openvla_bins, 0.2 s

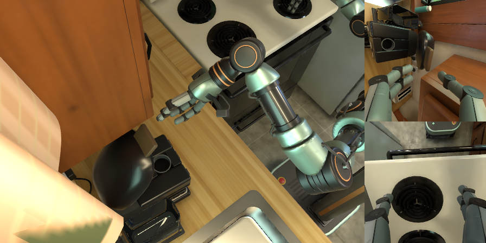R 558 -553 1591, 1 45 89, -81 53 -26, 126, tips 0 -75 146, 12 74 147, -12 74 147. L -29 -13 833, -72 55 42, -49 2 -87, 50, tips 0 34 145, 12 -33 146, -12 -33 147. Camera 1268, 0 -45 -89

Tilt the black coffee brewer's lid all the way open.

128 128 128 128 128 128 255 128 128 128 128 128 128 128 128 128 147 115 121 128 128 128 101 128 128 128 128 128 128 128 128 128
